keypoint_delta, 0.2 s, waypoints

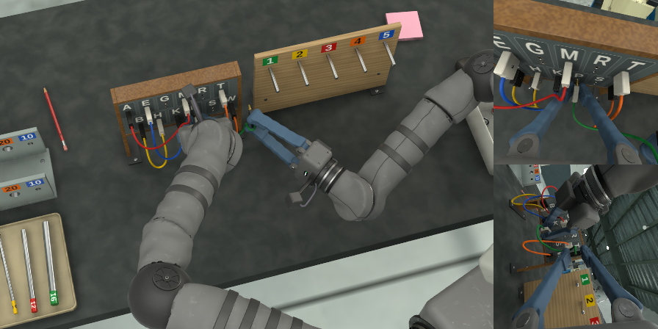R 22 1393 807, -79 -11 60, 10 -99 -5, 21. L -95 1466 847, -17 76 63, 96 0 26, 8. Camera 1585, 0 89 46, 100 0 0

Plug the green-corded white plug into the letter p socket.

R501499501500481497495522499 L500500506490500496506500501
